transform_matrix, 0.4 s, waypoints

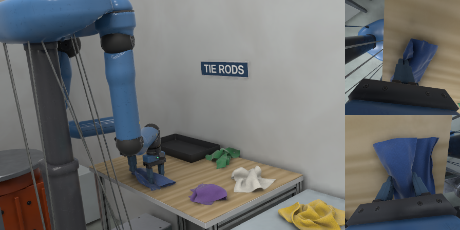R 315 -7 874, 0 0 -100, -100 1 0, 49. L 268 109 914, 0 0 -100, 100 -2 0, 2. Base. Camera -632 -1452 1544, 58 78 -22, 79 -61 -9
right matrix: -0.010 -1.000 0.002 0.315 -1.000 0.010 -0.001 -0.007 0.001 -0.002 -1.000 0.874; gripper: 0.049
left matrix: 0.017 1.000 0.004 0.268 1.000 -0.017 -0.001 0.109 -0.001 0.004 -1.000 0.914; gripper: 0.002
base: 0.000 0.000 0.000

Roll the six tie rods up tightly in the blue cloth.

right matrix: -0.021 -1.000 0.001 0.311 -1.000 0.021 -0.004 -0.006 0.004 -0.001 -1.000 0.874; gripper: 0.040
left matrix: 0.019 1.000 0.003 0.267 1.000 -0.018 -0.011 0.108 -0.010 0.003 -1.000 0.914; gripper: 0.004
